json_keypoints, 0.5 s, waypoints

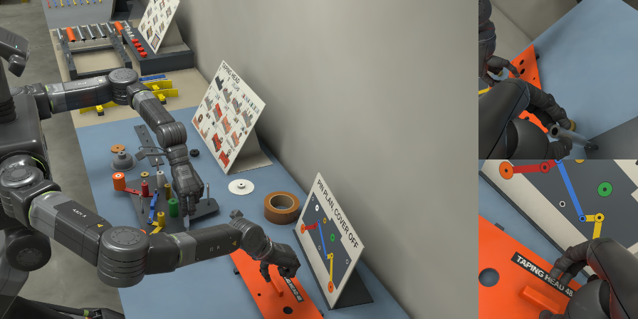R 578 -440 70, 0 0 -100, 100 0 0, 38, tips 15 20 124, 24 73 125, 6 73 125, -10 40 66, -21 39 60. L 410 -168 137, 1 -3 -100, -8 100 -3, 6, tips 16 -36 124, 24 -58 125, 6 -57 125, -10 -37 59, -22 -42 51. Base. Camera 128 -1243 1063, 32 76 -56, 92 -38 1
{"right": {"points": [578.2, -440.1, 190.5, 548.5, -439.8, 70.6, 607.0, -440.1, 70.4], "thumb": [15.4, 20.0, 124.1], "index": [24.1, 73.5, 125.3], "middle": [5.9, 73.5, 125.4], "ring": [-9.8, 40.1, 65.9], "little": [-21.3, 39.0, 59.7]}, "left": {"points": [408.7, -165.0, 257.3, 409.0, -155.6, 137.0, 411.1, -181.4, 137.8], "thumb": [15.6, -36.5, 123.6], "index": [24.0, -57.5, 124.7], "middle": [5.9, -57.2, 124.6], "ring": [-9.9, -37.4, 58.6], "little": [-21.7, -41.7, 50.7]}, "base": [0.0, 0.0, 0.000]}

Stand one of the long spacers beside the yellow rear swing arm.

{"right": {"points": [578.9, -440.4, 192.6, 549.5, -440.0, 72.6, 608.2, -440.2, 72.6], "thumb": [15.4, 20.1, 124.1], "middle": [6.0, 73.6, 125.4], "ring": [-9.8, 40.2, 66.0], "little": [-20.7, 38.9, 59.3]}, "left": {"points": [408.4, -165.8, 203.3, 409.3, -159.7, 83.1, 410.9, -179.6, 83.7], "thumb": [16.3, -49.9, 118.5], "index": [22.5, -51.0, 122.2], "middle": [5.4, -49.6, 121.0], "ring": [-10.1, -37.4, 58.6], "little": [-21.4, -41.7, 50.6]}, "base": [0.0, -0.1, 0.000]}
